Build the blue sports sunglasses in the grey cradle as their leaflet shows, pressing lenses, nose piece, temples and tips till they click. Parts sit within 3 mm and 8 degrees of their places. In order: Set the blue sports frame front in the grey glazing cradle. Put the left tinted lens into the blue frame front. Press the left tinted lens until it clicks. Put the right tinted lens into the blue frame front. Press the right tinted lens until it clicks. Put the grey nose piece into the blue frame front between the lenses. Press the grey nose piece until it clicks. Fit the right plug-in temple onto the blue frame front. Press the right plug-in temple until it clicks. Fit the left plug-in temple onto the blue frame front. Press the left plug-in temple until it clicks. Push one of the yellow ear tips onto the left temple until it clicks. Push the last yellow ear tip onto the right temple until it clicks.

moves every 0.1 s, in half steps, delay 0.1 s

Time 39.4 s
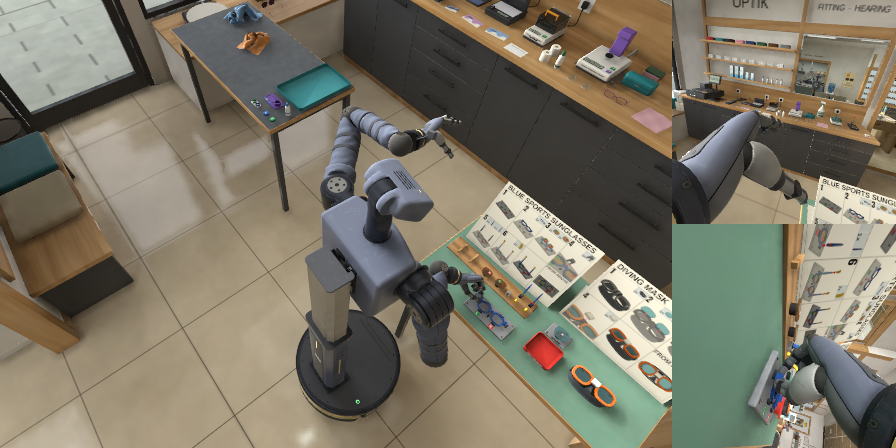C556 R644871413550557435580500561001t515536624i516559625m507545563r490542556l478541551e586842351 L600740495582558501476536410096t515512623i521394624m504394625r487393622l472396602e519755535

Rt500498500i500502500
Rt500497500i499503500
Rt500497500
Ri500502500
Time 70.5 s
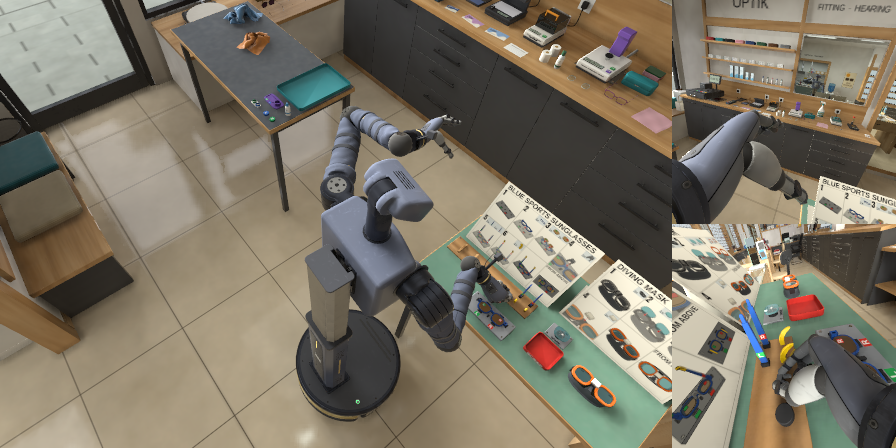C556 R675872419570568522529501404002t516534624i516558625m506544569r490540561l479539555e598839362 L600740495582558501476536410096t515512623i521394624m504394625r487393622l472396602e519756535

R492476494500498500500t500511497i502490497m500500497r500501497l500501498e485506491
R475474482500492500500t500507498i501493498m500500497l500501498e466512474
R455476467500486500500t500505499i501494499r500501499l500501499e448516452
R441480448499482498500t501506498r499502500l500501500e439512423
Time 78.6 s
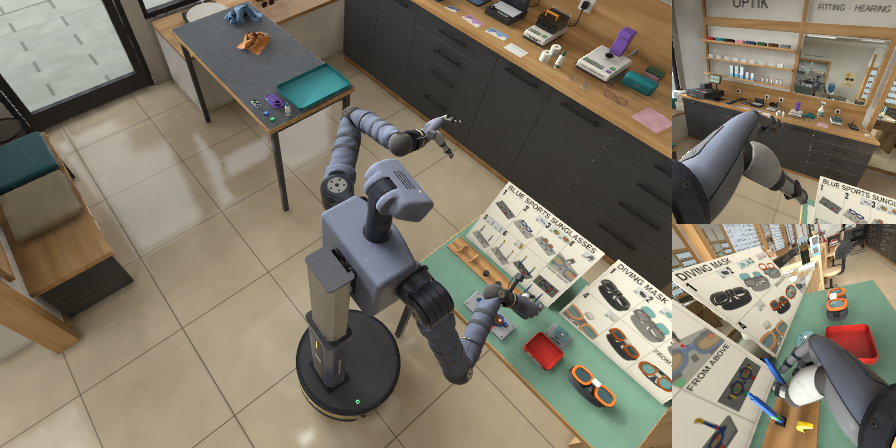C556 R694859406564558551562500422007t515531625i515562625m506543574r490541566l479539560e601834336 L600740495582558501476536410096t515512623i521394624m504394625r487393622l472396602e519756535

hold
hold
R500500500t500506500i501496500
hold
Rt500506500i501495500
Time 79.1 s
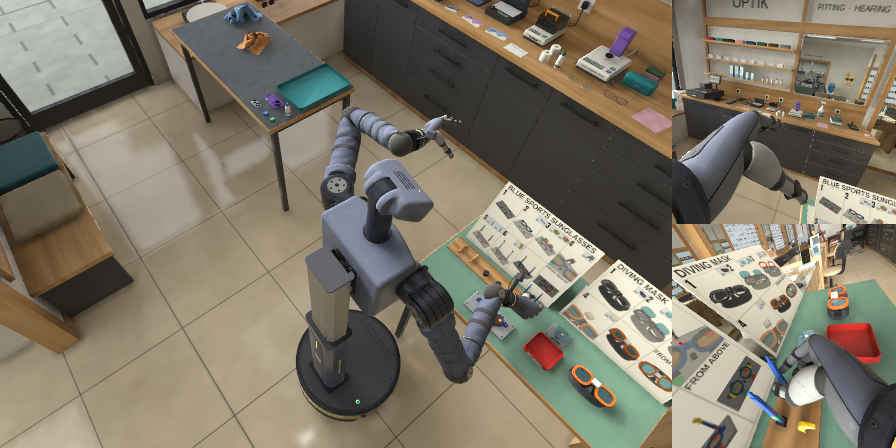C556 R694860406564558551562500422006t515532625i515562625m506543574r490541566l479539560e602834336 L600740495582558501476536410096t515512623i521394624m504394625r487393622l472396602e519756535

Rt500506500i500496500
Rt500505500i500496500
Rt500505500i500495500
Rt500503499i500496499r500500499
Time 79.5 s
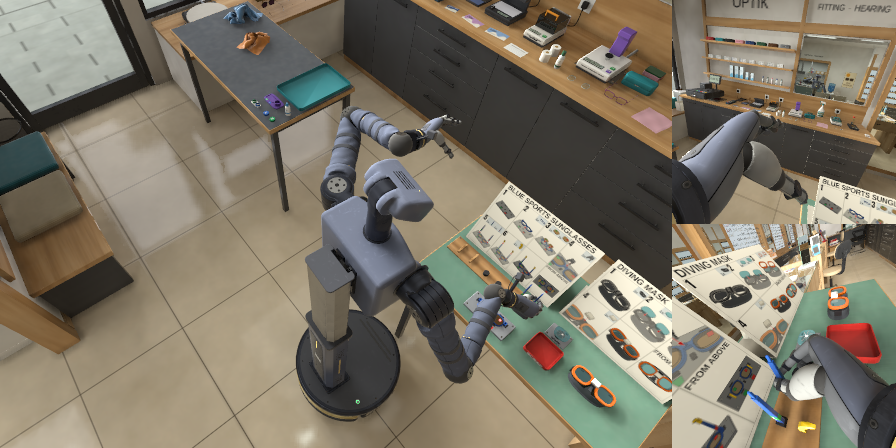C556 R694860406564558551562500422000t515539625i516557626m506543574r490541566l479539560e602834336 L600740495582558501476536410096t515512623i521394624m504394625r487393622l472396602e519756535

Rt500508497i501492497m500500498r500500498l500500498
Rt501512495i502489495m500500497r500500497
Rm500500497r500500497l501500497
Rt501513496i502488496m500500497r500500497
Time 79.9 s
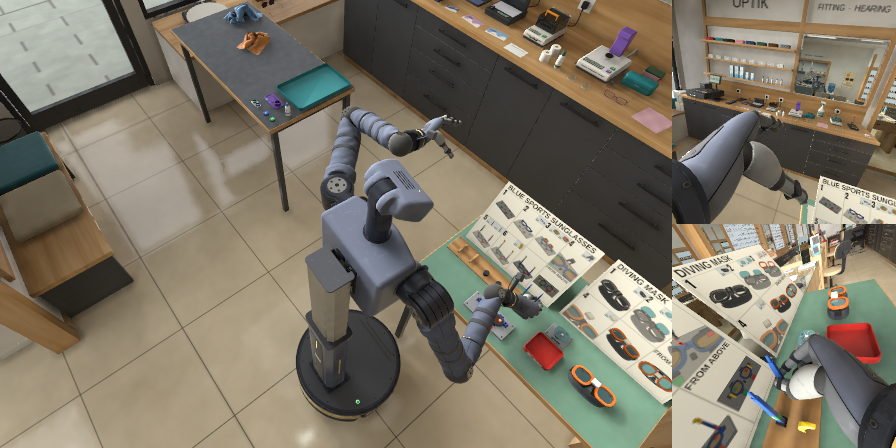C556 R694860406564558551562500422000t515540625i516556625m506543573r490541565l479539558e602834336 L600740495582558501476536410096t515512623i521394624m504394625r487393622l472396602e519756535

Rm500500497r500500497l501501497
Rm500500497r500500497
hold
Rm500500497r500500497l500500498
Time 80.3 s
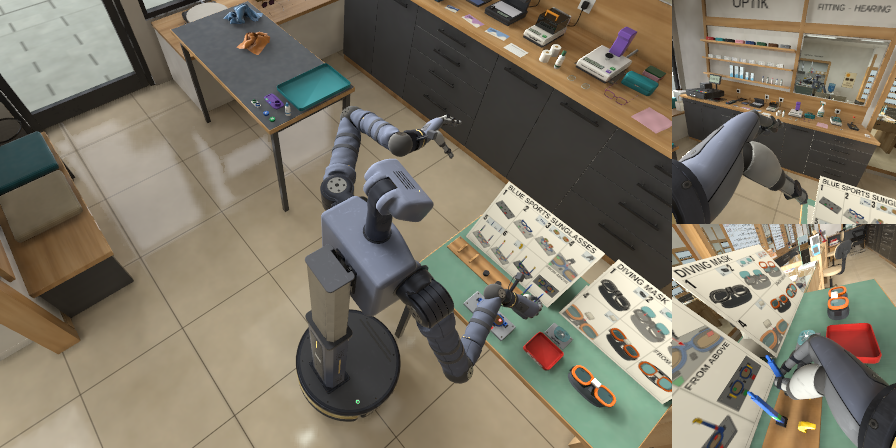C556 R694860406564558551562500422000t515540625i516556626m506544569r490541561l479540555e602834336 L600740495582558501476536410096t515512623i521394624m504394625r487393622l472396602e519756535

R500496500
R500484500
R496472498m500500497r500501498l500501498
R483464498499502498500
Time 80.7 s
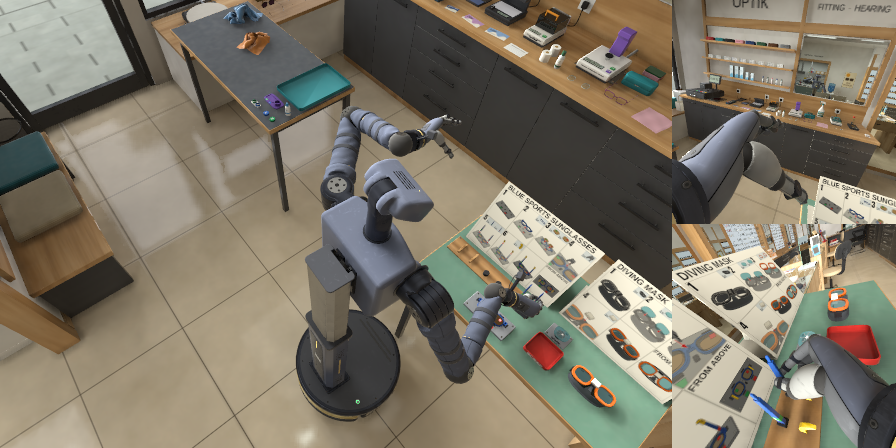C556 R694857406564558551562500422000t515540625i516556626m506544567r490540558l479540553e602833336 L600740495582558501476536410096t515512623i521394624m504394625r487393622l472396602e519756535

R464464494
R439472480499504498500m500501498r499501499l500501499
R422482466499504498500
R415492454499504498500e452494441
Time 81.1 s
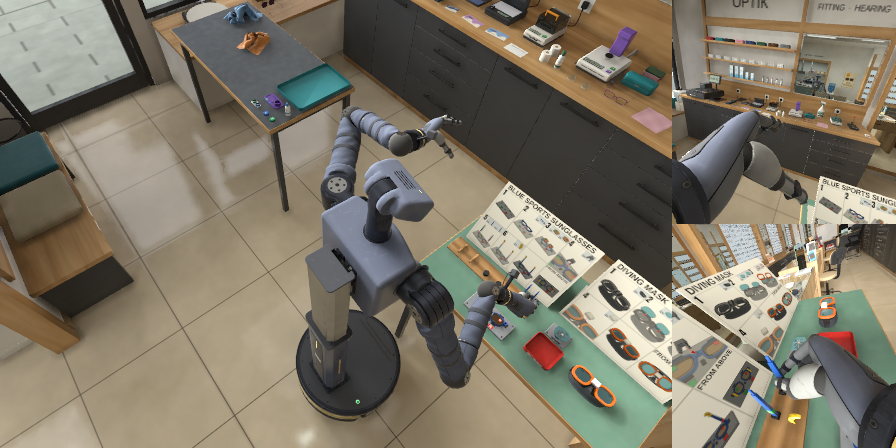C556 R684851403566558549560499420000t515540625i516556626m506544564r490542557l478541551e599834332 L600740495582558501476536410096t515512623i521394624m504394625r487393622l472396602e519756535

R419500443497504497500r500501499e449486436
R430508441497504497500e451482437
R448512447499504498500
R467512463
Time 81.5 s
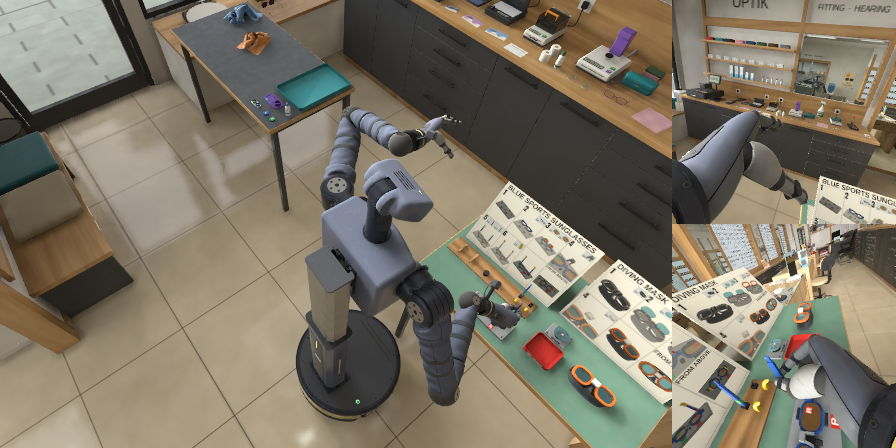C556 R667851391568557546558497419000t515540625i516556626m506545563r490543556l478542551e587831319 L600740495582558501476536410096t515512623i521394624m504394625r487393622l472396602e519756535

R482512476499502498500
R494512489
R499510498
hold
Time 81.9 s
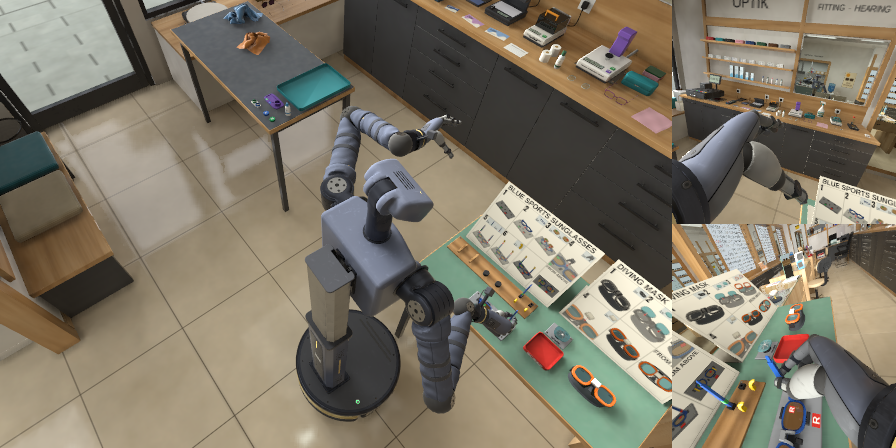C556 R664853387569557545557496418000t515540625i516556626m506545563r490543556l478542551e583829314 L600740495582558501476536410096t515512623i521394624m504394625r487393622l472396602e519756535

hold
hold
R499504498504502502500
R499508498507504505500
R499510498507504505500
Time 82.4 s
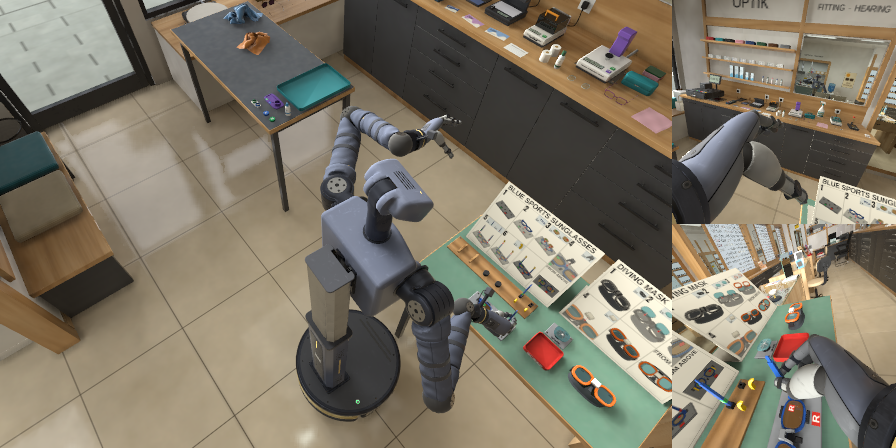C556 R664854387569557545556497417000t515540625i516556626m506545563r490543556l478542551e582829314 L600740495582558501476536410096t515512623i521394624m504394625r487393622l472396602e519756535

R500510500504504502500
R500512500
R500512500
R500508500
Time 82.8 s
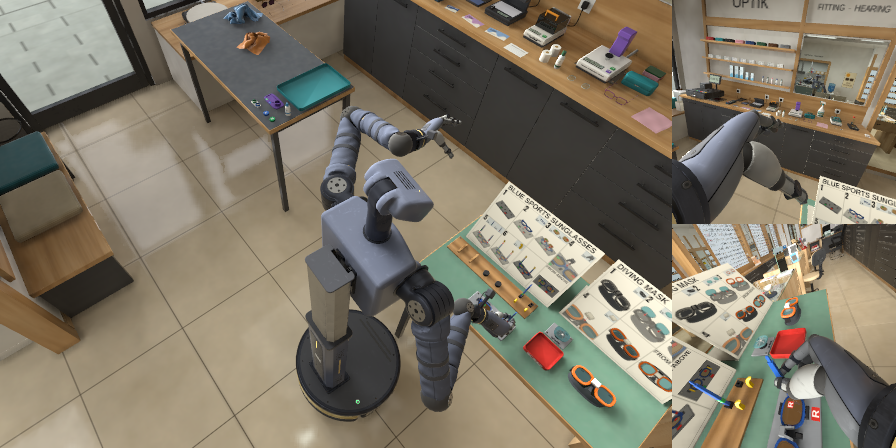C556 R663857386569557545554501416000t515540625i516556626m506545563r490543556l478542551e581830315 L600740495582558501476536410096t515512623i521394624m504394625r487393622l472396602e519756535

R500502500501500502500
hold
hold
Rt501509497i501491497
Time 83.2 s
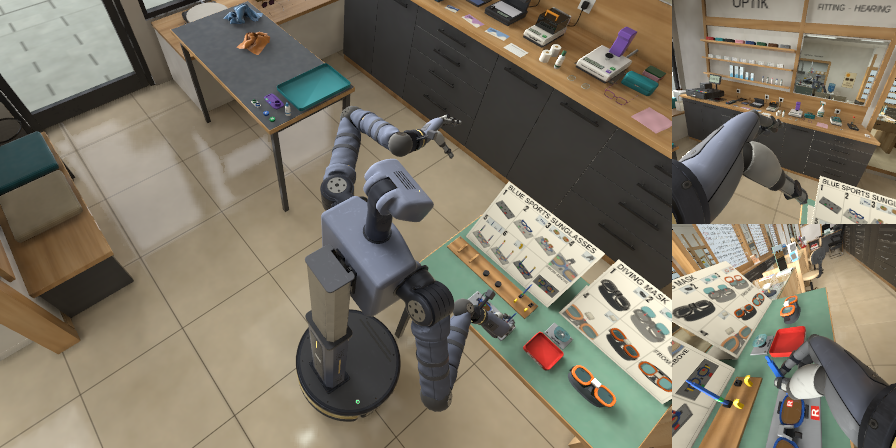C556 R663858386568557545554502416000t515540625i516556626m506545563r490543556l478542551e581830315 L600740495582558501476536410096t515512623i521394624m504394625r487393622l472396602e519756535

Rt500503499i500497499
Rt500499500i500501500
Rt500498500i500502500
Rt500497500i500503500
Rt500496500i499504500
Rt500491500i499508500m500498503r500500503l500498504
Rt500493500i499505500m500498505r500499504l500499503
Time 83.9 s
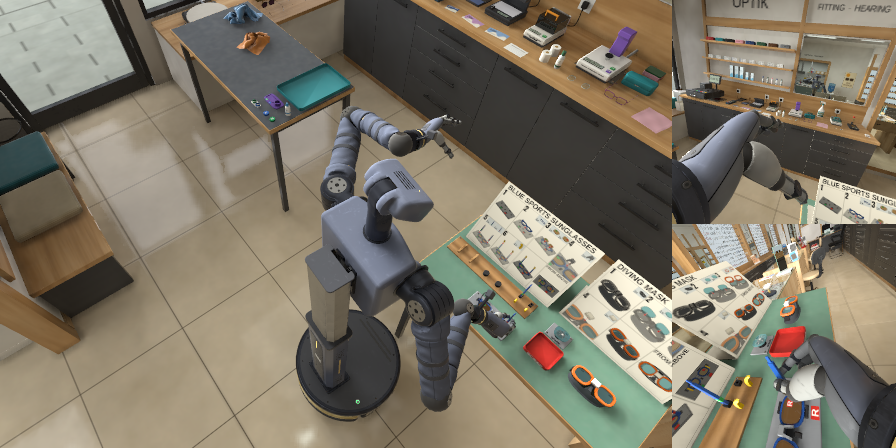C556 R663858386569557545554502416000t515536625i516559626m506545563r490543556l478542551e581830315 L600740495582558501476536410096t515512623i521394624m504394625r487393622l472396602e519756535

Rm500499507r500498507l501498506
Rm500500504r500499504l500500503
Rr500501504l500500503
Rm500500502r500500502l500500502
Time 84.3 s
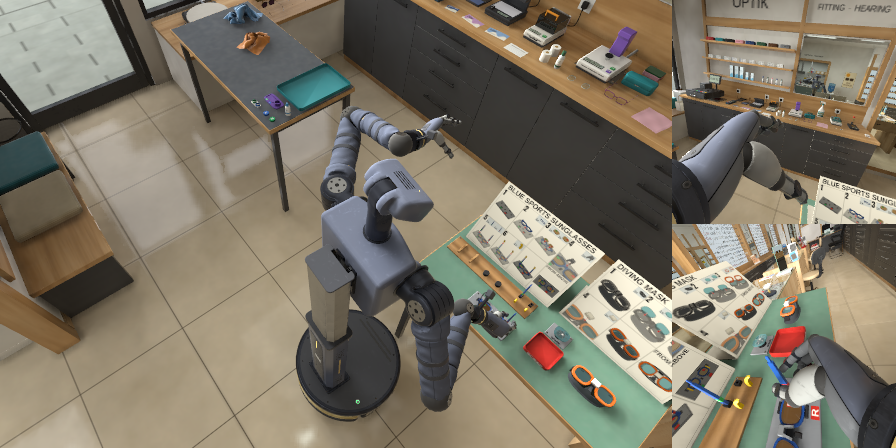C556 R663858386569557545554502416009t514530625i515564626m506543569r490541562l479540556e581830315 L600740495582558501476536410096t515512623i521394624m504394625r487393622l472396602e519756535

R500498500r500500502
R500482500m500500502
R500462500m500500502r500499501l501500501
R499444498m500500502r500499501
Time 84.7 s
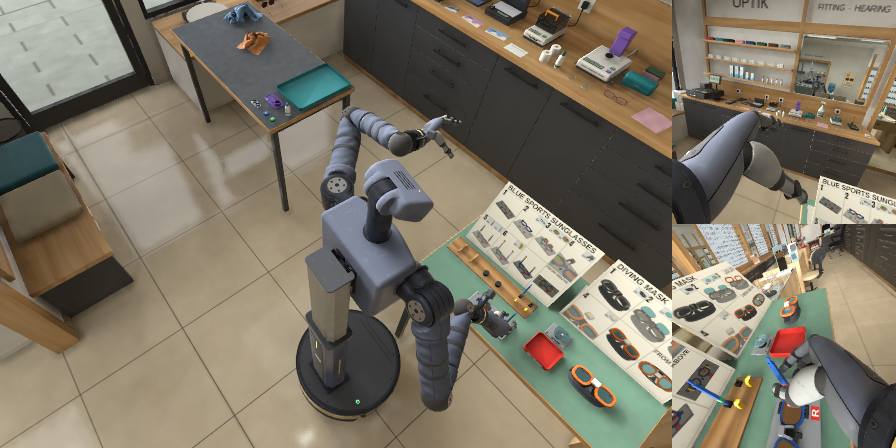C556 R663856386569557545554502416009t515530625i515564626m506543571r490541564l478540558e581830315 L600740495582558501476536410096t515512623i521394624m504394625r487393622l472396602e519756535

R502436499m500500502
R500442503m500501502r500500501l500499501
R497456505
R490476513
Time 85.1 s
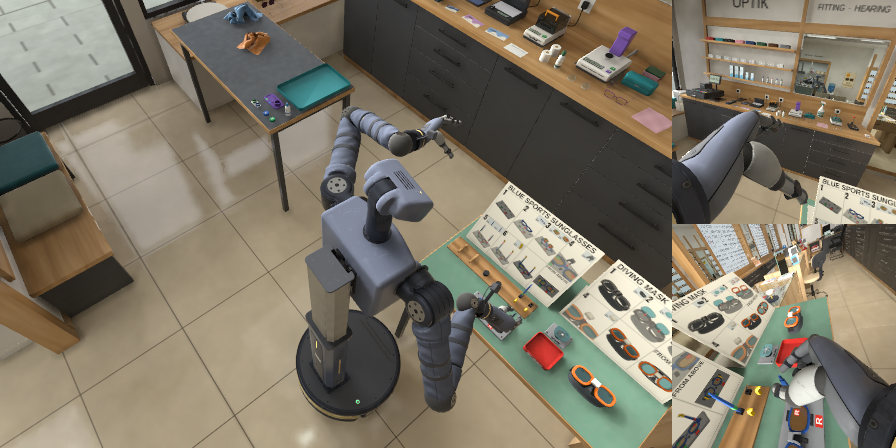C556 R663843387568557545554502416009t515530625i515564626m506543573r490540566l479539559e584829315 L600740495582558501476536410096t515512623i521394624m504394625r487393622l472396602e519756535

R488492520
R491498515
hold
hold
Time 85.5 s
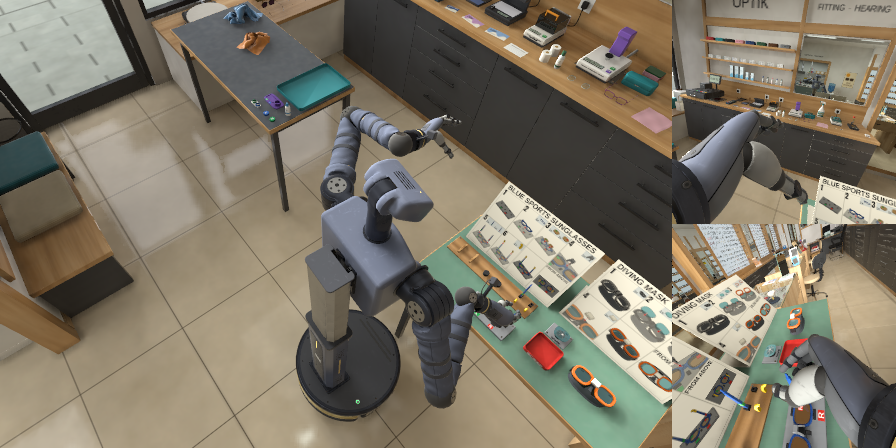C556 R661840390569557545554502416009t515530625i515564626m506544574r490540566l479539560e584831318 L600740495582558501476536410096t515512623i521394624m504394625r487393622l472396602e519756535

hold
R502502499
R502504499
R499506498
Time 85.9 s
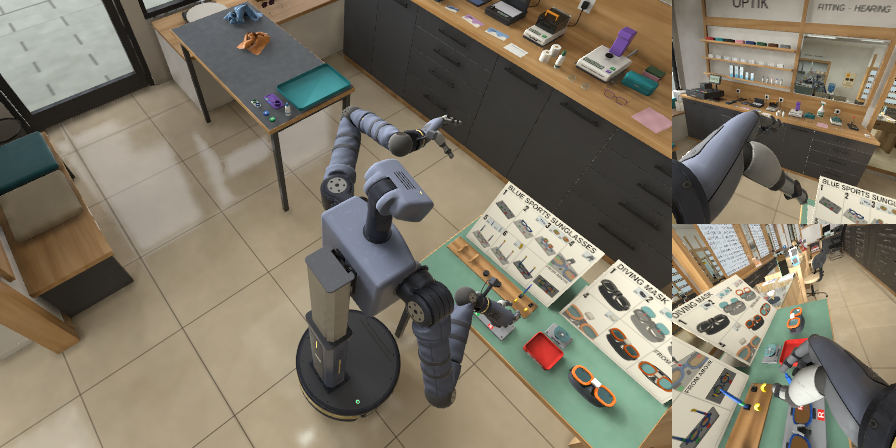C556 R662840390569557545554502416009t515530625i515564626m506544574r490540566l479539560e584831318 L600740495582558501476536410096t515512623i521394624m504394625r487393622l472396602e519756535

R499506498
R500506500
R500508500
R500508500
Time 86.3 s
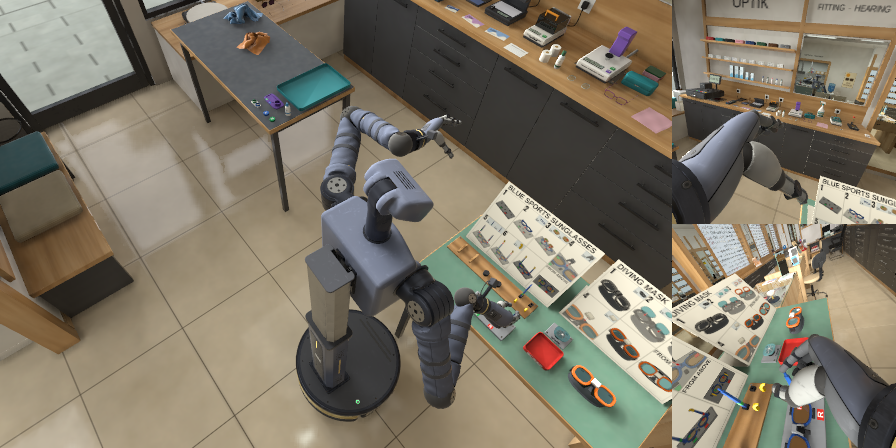C556 R661842389569557545554502416009t515530625i515564626m506544574r490540566l479539560e584831317 L600740495582558501476536410096t515512623i521394624m504394625r487393622l472396602e519756535

R500508500e503496497
hold
hold
Ri499502500
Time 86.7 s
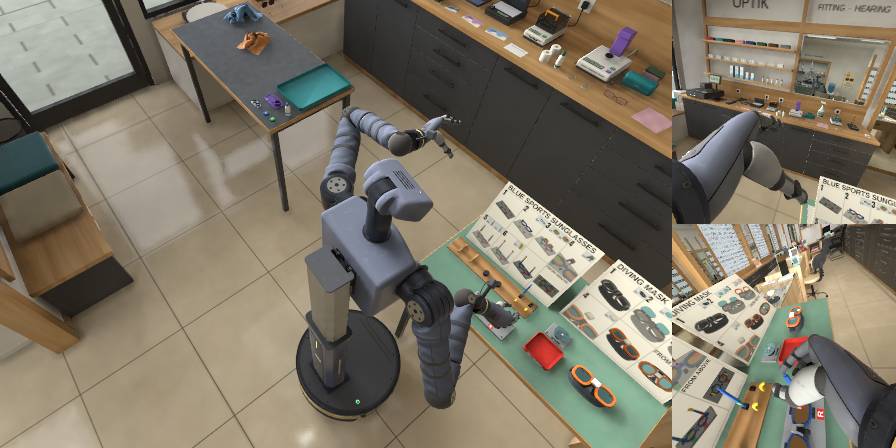C556 R661842389569557545554501416009t515530625i516562625m506544574r490540566l479539560e584830317 L600739495582557501476536410096t515512623i521394624m504394625r487393622l472396602e519755535

hold
R500506500
R500510500i499503500
R500514497
R500512497
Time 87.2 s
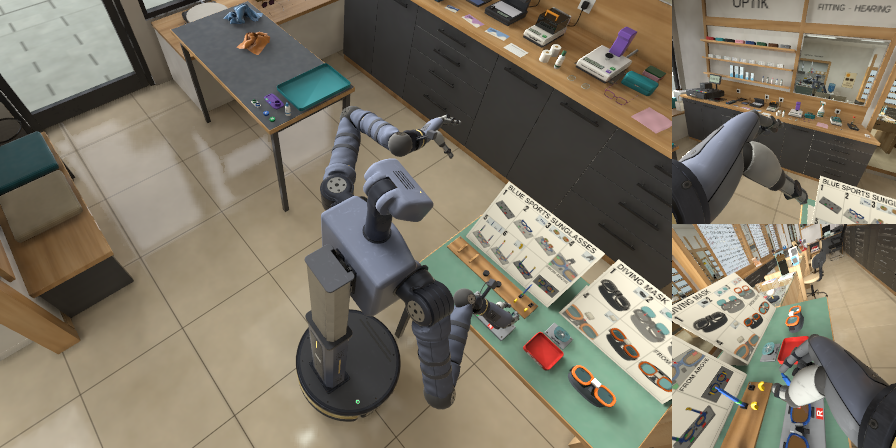C556 R661844389569557545554502416009t515530625i515564625m506544574r490540566l479539560e584830317 L600740495582558501476536410096t515512623i521394624m504394625r487393622l472396602e519756535

R500510497i500499500
R499510498i500499500
R499510498
hold
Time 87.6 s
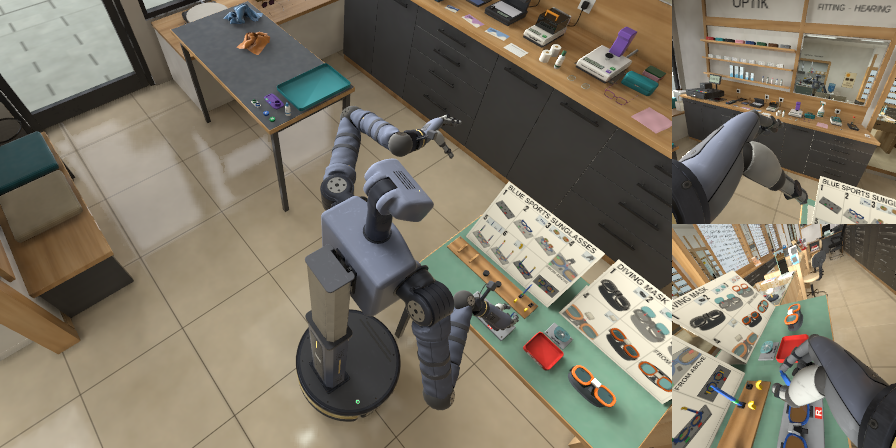C556 R661846389569557545554502416009t515530625i515564625m506544574r490540566l479539560e583830316 L600740495582558501476536410096t515512623i521394624m504394625r487393622l472396602e519755535

hold
hold
R500486500
R500472500
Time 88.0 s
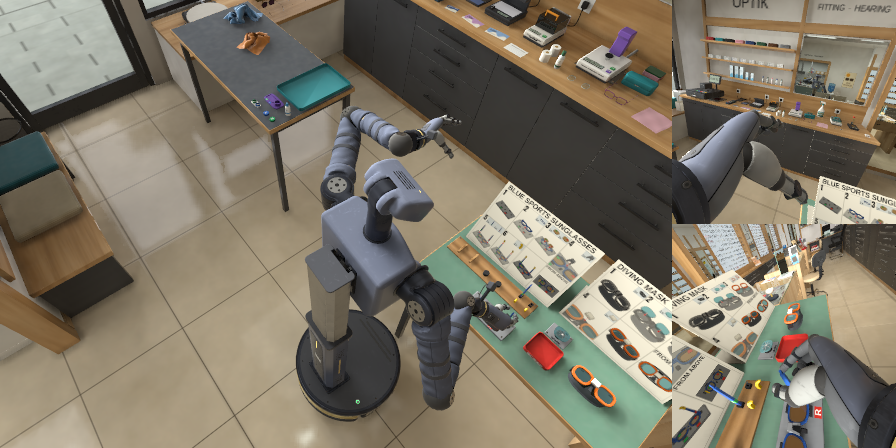C556 R661847389568557545554502416009t515530625i515564625m506544574r490540566l479539560e583830316 L600740495582558501476536410096t515512623i521394624m504394625r487393622l472396602e519755535

R500468500
R498472501
R494484508
R490496513
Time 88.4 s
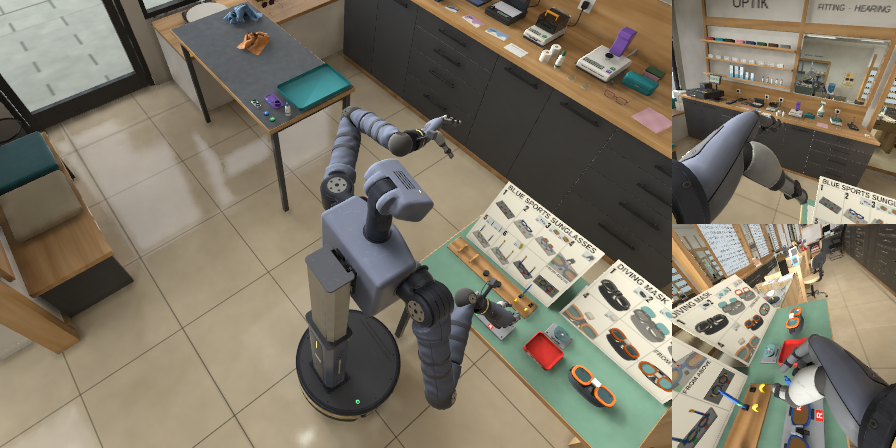C556 R661840389569557545554502416009t515530625i515564625m506544574r490540566l479539560e584830316 L600740495582558501476536410096t515512623i521394624m504394625r487393622l472396602e519755535

R492500509
hold
R500500500
hold
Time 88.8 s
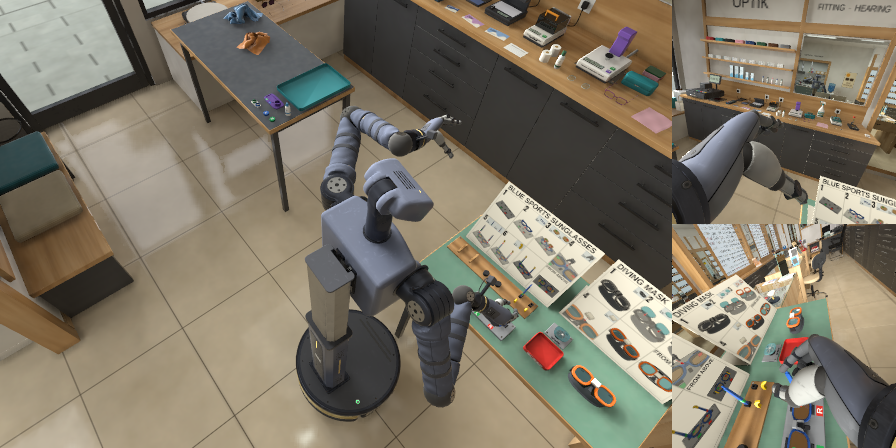C556 R660840391569557545554502416009t515530625i515564625m506544574r490540566l479539560e584831318 L600740495582558501476536410096t515512623i521394624m504394625r487393622l472396602e519755535

hold
R509502495
R518502490
R515504493
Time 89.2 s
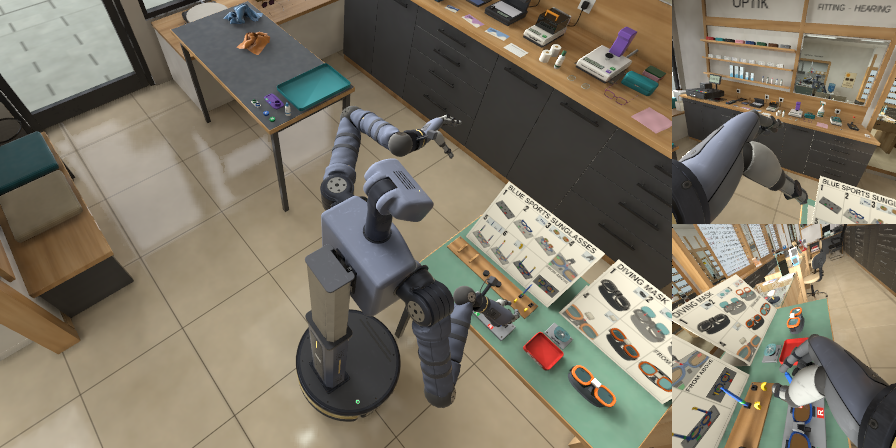C556 R661840390568557545554502416009t515530625i515564625m506544574r490540566l479539560e584831318 L600740495582558501476536410096t515512623i521394624m504394625r487393622l472396602e519755535

R506506498
R500508500
R498508501
R498508501
